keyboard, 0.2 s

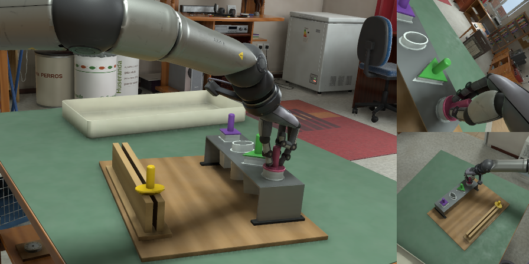R 157 316 886, 2 100 -2, 82 0 57, 8, tips 12 28 105, 20 47 106, 5 50 106, -8 35 49. Base. Camera 432, 2 30 95, 100 -6 0

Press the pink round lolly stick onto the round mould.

> r9 z4 thumb 0 -4 0 index 0 3 0 middle 0 3 0
